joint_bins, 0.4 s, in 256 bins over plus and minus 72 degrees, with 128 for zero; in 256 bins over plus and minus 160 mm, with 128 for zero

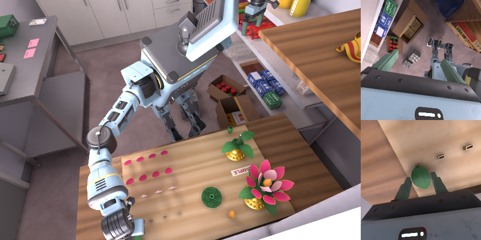R joints 126 67 -102 53 -85 88 -161, 518 -647 44, 0 0 -100, 54 84 0, 51. L joints 64 130 10 124 148 -107 33, 213 362 341, 0 0 -100, 0 -100 0, 110. Torso joints 394. Base. Camera 737 -523 890, -49 34 -81, 65 76 -7

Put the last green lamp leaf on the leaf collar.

128 127 128 127 128 129 128 82 128 128 128 128 128 128 128 255 128 128 128 128
